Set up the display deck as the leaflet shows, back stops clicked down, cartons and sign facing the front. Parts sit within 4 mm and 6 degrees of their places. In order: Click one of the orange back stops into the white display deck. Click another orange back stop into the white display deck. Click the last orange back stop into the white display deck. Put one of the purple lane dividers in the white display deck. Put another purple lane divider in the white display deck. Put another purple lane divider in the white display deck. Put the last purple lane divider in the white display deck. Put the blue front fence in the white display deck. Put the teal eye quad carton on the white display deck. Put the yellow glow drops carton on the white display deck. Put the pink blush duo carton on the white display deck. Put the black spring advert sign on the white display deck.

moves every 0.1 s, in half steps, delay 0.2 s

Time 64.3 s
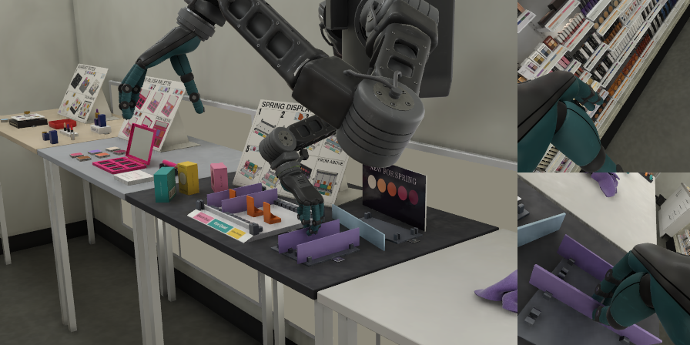C515 R521641654500600500556500417001t515538625i524553626m507554626r490540566e563577737 L454546539500600500599500510096t515512623i521394624m504394625r488393622e536546490

R473424559498500501500i498493497r500500497e492454549
R462444585496500502500r500500497e493436561
R454468603497500503500e500430558
R450486614497502503500m500493496r500500497e507432547
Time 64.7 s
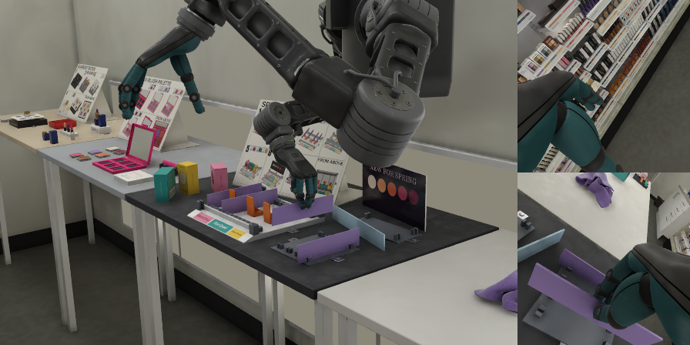C515 R517626663500600499556499417000t515540624i524553625m506554625r490540562e562571744 L454546539500600500599500510096t515512623i521394624m504394625r488393622e537546490

R449500617497502503500e510444535
R449504617497500503500r500501497e507458523
R452514609e504476514
R456526598499500503500
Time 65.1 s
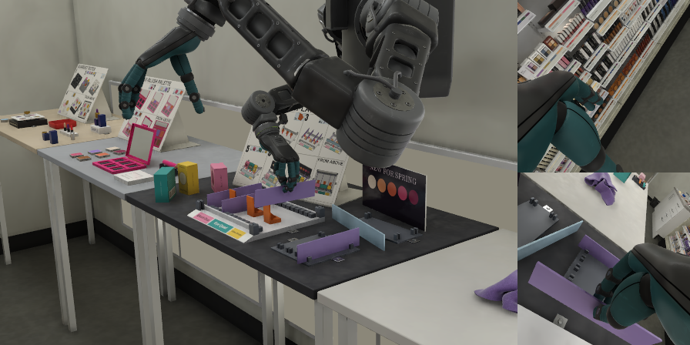C515 R507623687497600496555498417000t515540624i523553625m507554625r490540559e563557754 L454546539500600500600500510096t515512623i521394624m504394625r488393622e537546490

R468540574t501513495m499494497r500501499
R481546543501500502500
R494538516
R499518503r499501499
